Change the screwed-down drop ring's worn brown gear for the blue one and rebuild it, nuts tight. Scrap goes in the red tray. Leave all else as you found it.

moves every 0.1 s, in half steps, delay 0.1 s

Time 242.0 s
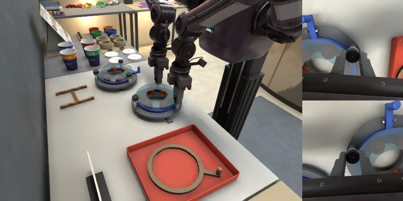C536 R509611442500600500526500403027e488507504 L528611404500600500514500401026e562499352

R500498500500610500500e494516505 L503500500500608500500e499480517
R501498502500610500500 L503500500500608500500
R501498502500608500500 L503500500500608500500
R501498502500608500500e495516504 L503500500500608500500e500500500
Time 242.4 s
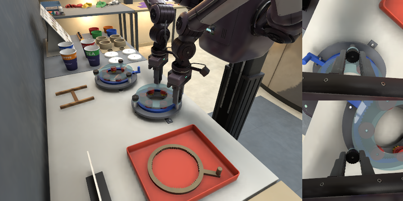C536 R509611442500600500445500417027e487512505 L528611404500600500435500424026e562494356

R501498502500608500500 L503500500500608500500
R501498502500608500500e502496499 L503500500500608500500e498502501
R501498502500608500500e502490496 L503500500500608500500e499504498
R501498502500608500500 L502500499500608500500
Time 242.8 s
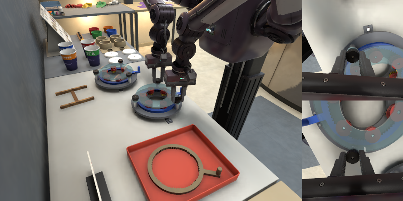C536 R509611442500600500401500484027e486514506 L528611404500600500400500496026e562494357

R501498502500608500500e497514503 L502500499500610500500
R501498502500608500500 L502500499500608500500
R501498502500602500500 L502500499500600500500
R501498502500562500500 L502500499498562501500
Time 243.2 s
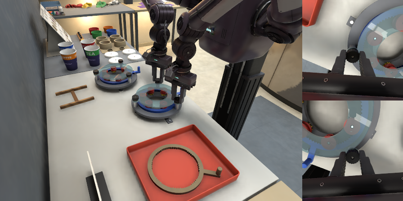C536 R509611442500600499422500562027e486516507 L528611404500600500430499571026e562491359

R501498502500520500500 L502500499497520500500
hold
hold
R501498502500500500510 L502500499500500500510
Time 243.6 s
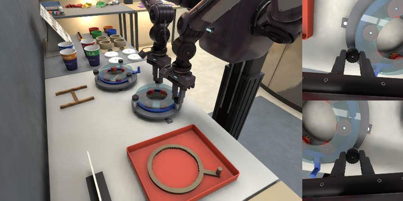C536 R509611442500600499435500576027e485518507 L528611404500600500444499583026e562489361

hold
L502500499497500500500
hold
R503498500500498500500
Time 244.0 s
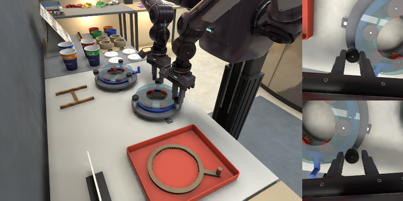C536 R509611442500600500435500576037e485518507 L528611404500600500444500583027e562489361

hold
R503498500500492500500 L503498503500492500500
R503500500500456500500e503486495 L503498503500456500500
R503500500500416500500 L501498502500416500500
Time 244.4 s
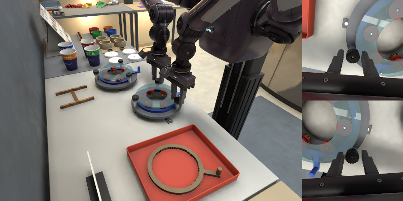C536 R509611442500600500429500571037e485517507 L528611404500600500438500579036e562490361

R503498500500398500500 L502500499500400500500e499520483
R502498499500396500500 L502500499501398502500
R501500502500398500500e505486491 L501498502501396502500
R501500502500398500500 L501498502500396500500
